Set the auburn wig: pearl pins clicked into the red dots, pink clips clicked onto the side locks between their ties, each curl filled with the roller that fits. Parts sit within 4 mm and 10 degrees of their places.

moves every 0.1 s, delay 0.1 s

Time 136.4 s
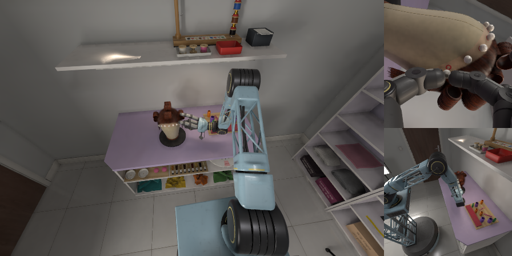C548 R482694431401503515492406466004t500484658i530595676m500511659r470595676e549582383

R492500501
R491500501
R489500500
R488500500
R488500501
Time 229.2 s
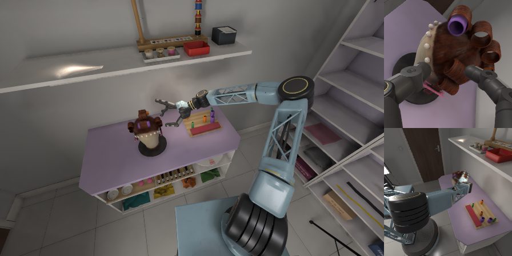C548 R457668416414546477452444567049t500463676i530625657m500535678r470623658e599585369

R546527515505491474500e462461497
R549528515507492475500e465465496
R551528514509493475500e467469495
R552526516510495476500
R553523519511497477500
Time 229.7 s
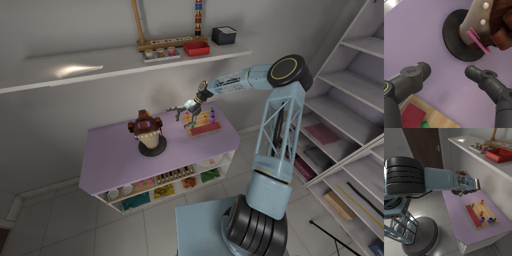C548 R484684425446580473422466553050t500463676i530625657m500536678r470623658e582566367

R552519525511500479500
R550516530512503480500
R549513535513505481500
R546510539513508482500
R543509542512511482500
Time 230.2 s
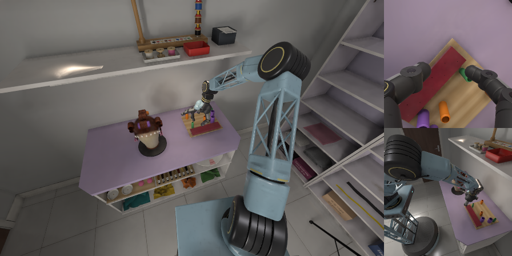C548 R512694439479597491415486550050t500463676i530625657m500536678r470623658e570556364

R541509544512513483500
R538509545512514484500
R535510543511514485500
R528512537508513487500
R521513529506511490500e475518514
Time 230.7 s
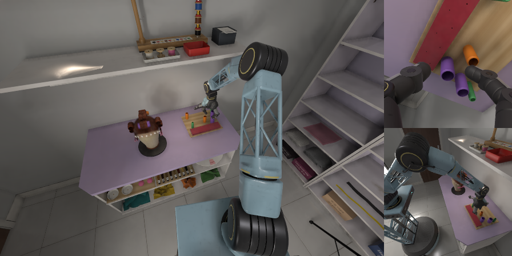C548 R535699463508599512427498568050t500463676i530625657m500536678r470623658e553557369

R515516521505506493500e485518512
R510519514503503496500e492517511
R505514507e495511507
hold
hold
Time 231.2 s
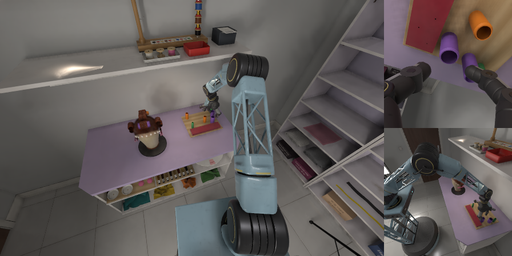C548 R543707473520597516435501576050t500463676i530625657m500536678r470623658e546566374

hold
hold
R500500500
R500504500
R500513500
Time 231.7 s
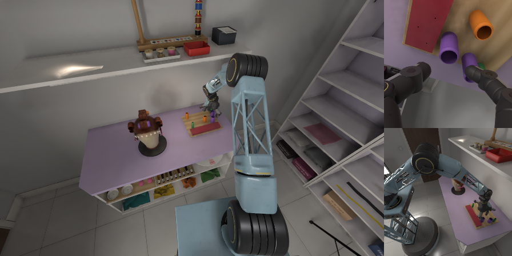C548 R543706474520597517435500576050t500463676i530625657m500536678r470623658e546566375

R499519501
R499519501
R499515500
R500513500
R500509500
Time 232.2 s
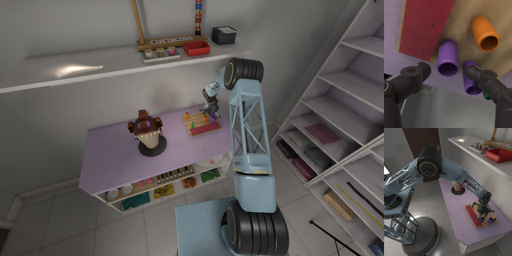C548 R543715474520597516435501576050t500463676i530625657m500536678r470623658e545571378

hold
R500500500
hold
hold
Rt500504500m500497500
Rt500505500m500495500
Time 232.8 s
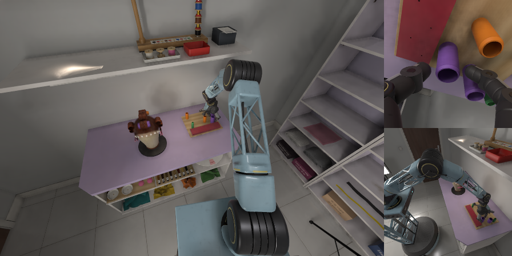C548 R543717474520597517435500576050t500463676i530625657m500536678r470623658e545572378

Rt500505500m500495500
Rt500505500m500495500
Rt500505500m500495500
Rt500505500m500495500
Rt500505500m500495500
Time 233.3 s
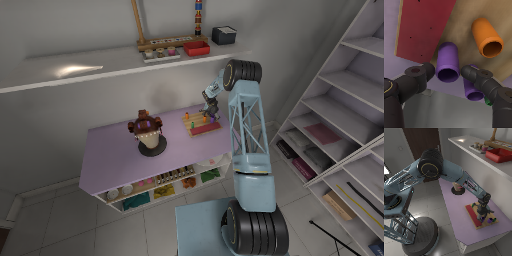C548 R543717474520597517435500576036t500470676i530625657m500529678r470623658e545572378

Rt500501500m500499500
Rt500504499i500498502m500493498r500500499
Rt500509497i500493506m500485495r500496503
Rt500513496m500480493r500493506
Ri500492506r500492506
R500496500t500513496i500492506m500481494r500494504
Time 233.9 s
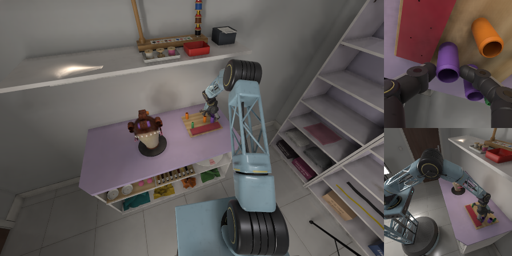C548 R543717474520597517435500576031t500472676i530620661m500526678r470617664e545572378

R500488500i500492506r500495504
R499481499499501502500i500492505r500493505
R499477497497503505500i500492505r500492505
R497478492495505508500i500492505r500496502
R490480482492507511500i500492505r500500499
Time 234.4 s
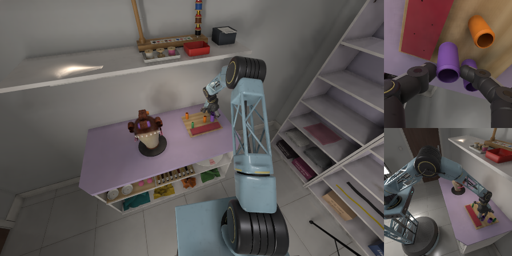C548 R542710473517597515436500577030t500472676i530608669m500526678r470607671e548568376

R481482474490509515500i500492505r500498501
R474486470489511518500i500493503r500495503
R468489471488512519500r500493504
R461488474488512520500
R456486479488511521500i500497501r500498501
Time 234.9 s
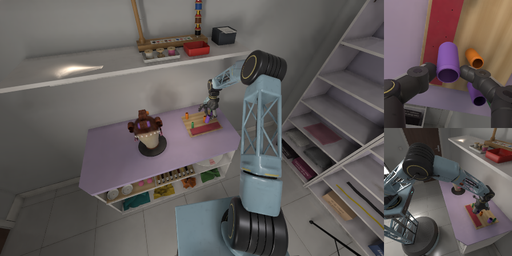C548 R530702460491600497451498587030t500472676i530597675m500526678r470601674e561564372

R454482485488510521500i500498501r500498501
R452480491489510521500e524516504
R450478494489510522500
R449476496489509523500
R447475498490507522500
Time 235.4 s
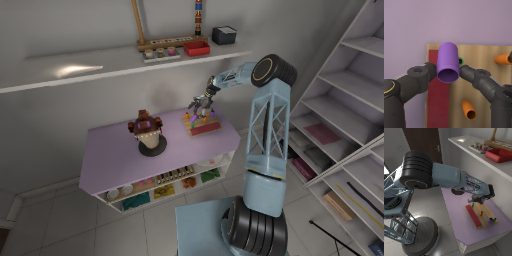C548 R504691452454587484469502595030t500472676i530595676m500526678r470598675e572569373

R446474499491506521500
R446474498491504521500
R447475497491503520500
R447475494491502520500
R447476489492501519500
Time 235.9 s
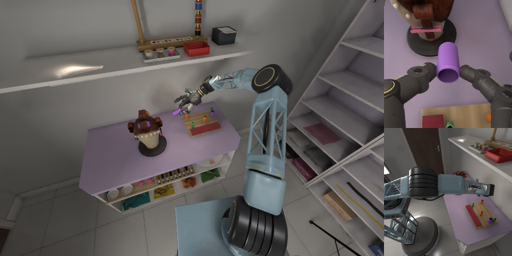C548 R475677451425561476476508597030t500472676i530595676m500526678r470598675e576581377

R449478482492500518500
R452483476492499517500
R457490475493498514500
R464496478494499511500
R471499483496500507500
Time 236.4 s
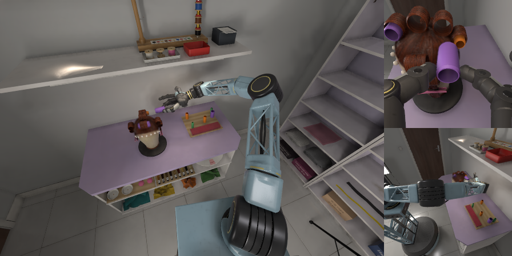C548 R448666441411533469472514595030t500472676i530595676m500526678r470598675e576593382

R480500489
R491500496499500501500
R498500499
hold
hold
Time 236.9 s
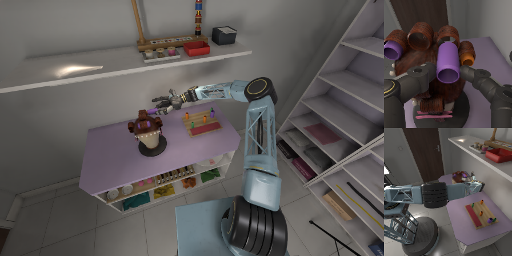C548 R439665436409526467471516594030t500472676i530595676m500526678r470598675e574597384

R499500499
R498500498500501501500
R496500498
R495500498500501500500
R494500498
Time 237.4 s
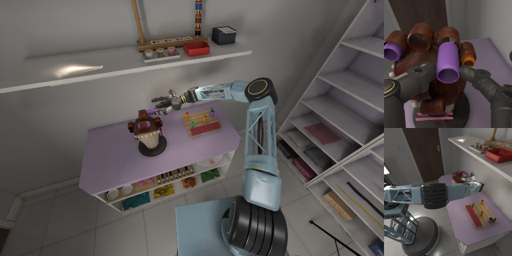C548 R438665436409525468471516594030t500472676i530595676m500526678r470598675e574597384

R495499498
R495499498
R495500498
R494500498
R494500498
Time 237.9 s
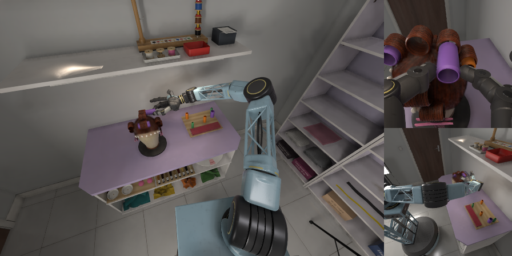C548 R435665435409525468472516595030t500472676i530595676m500526678r470598675e573597384

R494499498
R495499498
R495500498
R495500498
R495500498
